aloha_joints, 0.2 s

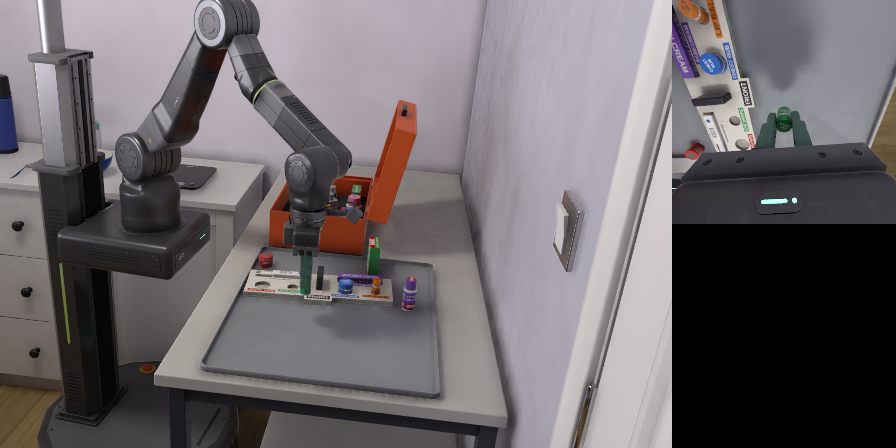R joints 25 46 75 0 59 -36, 539 -301 924, 1 0 -100, 18 -98 0, 21. Torso joints 457. Camera 800 -1412 1511, -17 91 -38, 98 21 6
[0.445, 0.797, 1.304, -0.001, 1.032, -0.622, 0.19, 0.457]

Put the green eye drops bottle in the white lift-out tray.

[0.384, 0.720, 1.456, 0.002, 0.962, -0.563, 0.16, 0.457]
